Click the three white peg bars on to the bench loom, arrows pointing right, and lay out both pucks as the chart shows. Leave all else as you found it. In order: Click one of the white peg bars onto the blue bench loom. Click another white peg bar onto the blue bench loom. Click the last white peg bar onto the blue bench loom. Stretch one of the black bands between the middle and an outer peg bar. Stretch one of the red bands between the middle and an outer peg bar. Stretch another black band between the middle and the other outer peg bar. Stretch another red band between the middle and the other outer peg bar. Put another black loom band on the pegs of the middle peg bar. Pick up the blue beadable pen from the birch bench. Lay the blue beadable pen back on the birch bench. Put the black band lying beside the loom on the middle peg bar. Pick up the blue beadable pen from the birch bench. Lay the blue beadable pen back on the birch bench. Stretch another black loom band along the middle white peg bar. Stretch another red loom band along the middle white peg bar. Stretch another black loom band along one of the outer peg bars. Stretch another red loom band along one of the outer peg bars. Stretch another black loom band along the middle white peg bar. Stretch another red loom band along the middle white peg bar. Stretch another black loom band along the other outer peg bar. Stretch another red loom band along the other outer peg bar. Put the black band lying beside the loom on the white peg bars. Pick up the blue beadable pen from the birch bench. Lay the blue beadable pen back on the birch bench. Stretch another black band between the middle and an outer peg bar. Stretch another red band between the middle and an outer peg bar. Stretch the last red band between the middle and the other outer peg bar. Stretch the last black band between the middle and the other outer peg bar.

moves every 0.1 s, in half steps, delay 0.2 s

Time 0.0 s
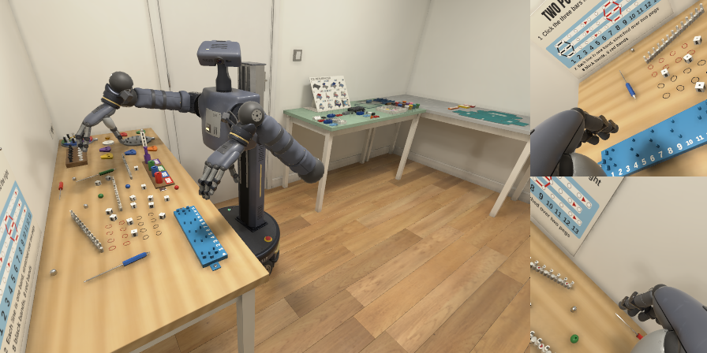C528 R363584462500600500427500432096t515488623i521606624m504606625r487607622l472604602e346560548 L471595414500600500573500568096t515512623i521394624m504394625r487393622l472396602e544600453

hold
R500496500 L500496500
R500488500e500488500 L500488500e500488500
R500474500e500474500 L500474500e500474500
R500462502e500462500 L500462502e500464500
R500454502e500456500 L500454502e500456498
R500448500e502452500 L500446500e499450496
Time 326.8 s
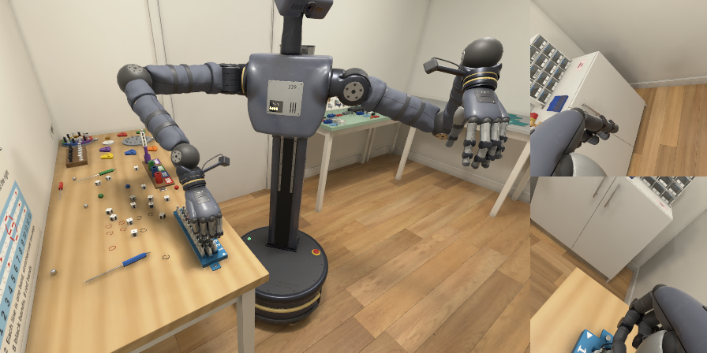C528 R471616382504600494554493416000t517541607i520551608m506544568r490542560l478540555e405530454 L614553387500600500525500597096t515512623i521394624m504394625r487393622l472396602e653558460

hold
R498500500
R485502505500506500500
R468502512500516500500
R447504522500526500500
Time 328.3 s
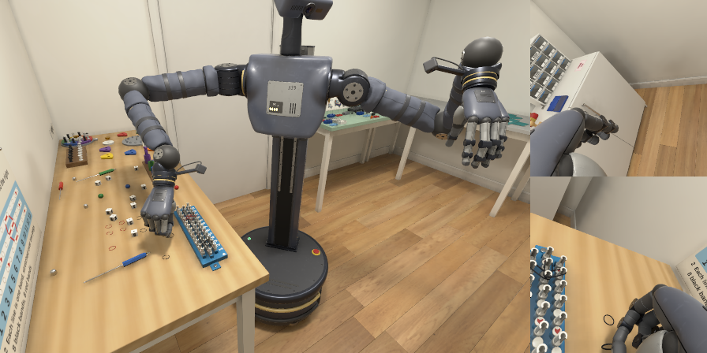C528 R434627393500600492496492400000t517541607i520551608m506544568r490542560l478540555e391544478 L613553387500600500525500597096t515512623i521394624m504394625r487393622l472396602e653558459

R496522511500504502500l501500500
R502516512t500502498i500499498m500499501r500499501l501500501
R501510508t500498499i499504499m500499504r500500502l501499503
R501506504t500496500i499507500m500499504r500500502l500499504
R500502502t500496500m500499504r500500502l500499504
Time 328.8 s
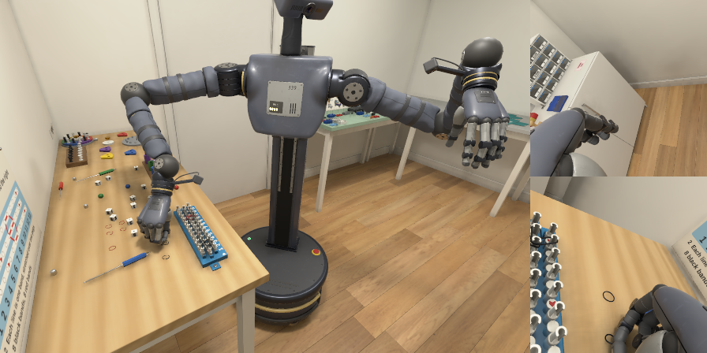C528 R431633395499600493491493401000t517540606i519552607m506543569r490541561l479540556e391547479 L614553387500600500525500597096t515512623i521394624m504394625r487393622l472396602e653558459

R500498502m500500502r500500502l500500502
R500494502m500501502r500500502
R500486502r500500502
R500480502
R500482502r500499501
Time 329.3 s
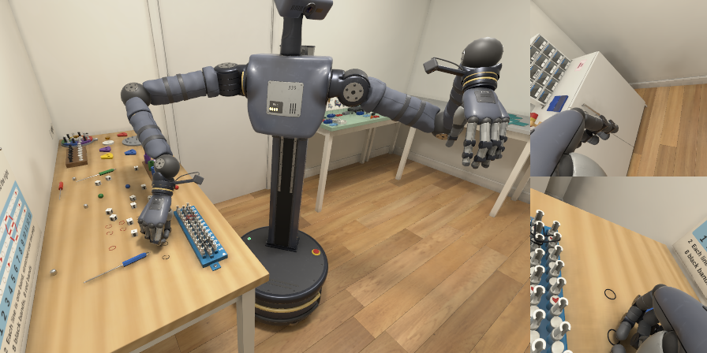C528 R431632395499600493492493401000t517536606i519558608m506544574r490541565l478539559e391546480 L614553387500600500525500597096t515512623i521394624m504394625r487393622l472396602e653558459

R501486504r500499501
R498492502
hold
hold
hold
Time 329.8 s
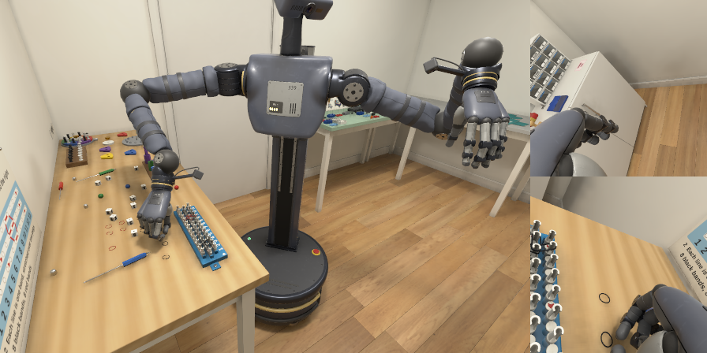C528 R431629396499600493492493401000t517536606i519558608m506544574r490540566l478539559e390545481 L614553387500600500525500597096t515512623i521394624m504394625r487393622l472396602e653558459

hold
R500500502
hold
R501500504
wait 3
R502504500
R504510499
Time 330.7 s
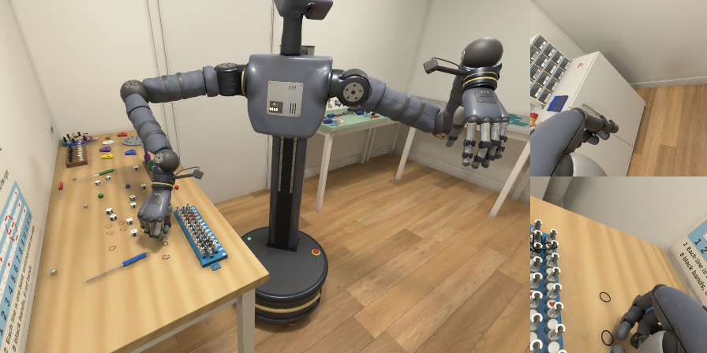C528 R431629396499600493492493401000t517536606i519558608m506544574r490540566l478539559e390545481 L614553387500600500525500597096t515512623i521394624m504394625r487393622l472396602e653558459

R504516497
R504518497502502498500
R502518500
R500514500500500500500
R500510500
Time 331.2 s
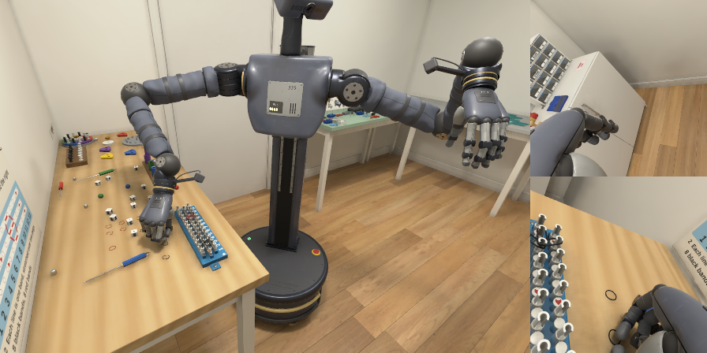C528 R432633396500600493491494401000t517536606i519558608m506544574r490540566l478539559e391547480 L614553387500600500525500597096t515512623i521394624m504394625r487393622l472396602e653558459

R500506500
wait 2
Rt501500501
R500500500t500503501i500496500
Ri500495500
Rt500504500i500495500
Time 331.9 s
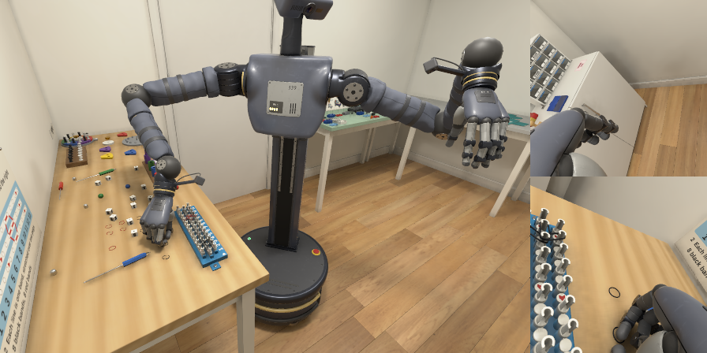C528 R432634396500600493491493401000t517537606i519557608m506544574r490540566l478539559e391548479 L614553387500600500525500597096t515512623i521394624m504394625r487393622l472396602e653558459

Rt501503500i501495499
Rt501504500i501495499
Rt500504500i501495499
Rt500504500
Rt500502499i500499499
Rt500503498i500497498m500500499
